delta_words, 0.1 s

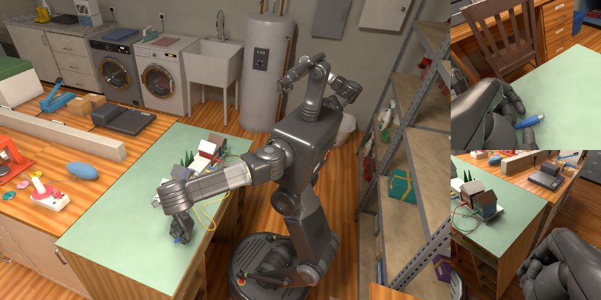R 350 732 1419, -6 91 -41, -99 0 15, 0, tips 21 44 80, 18 48 125, 6 44 74, -10 40 66, -23 39 60. L -178 1006 632, -23 92 -32, -81 0 58, 11, tips 17 -29 107, 17 -66 108, 7 -44 74, -10 -40 66, -21 -39 60. Base. Camera 1865, 1 63 78, 100 -2 0

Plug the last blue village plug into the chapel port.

R right 0 tipaway 0t500500500i500500500m500500501r500499501l500500500 L down 4 tipaway 0 open 1t500500500i500500500m500500500r500500500l500500500 B500500500
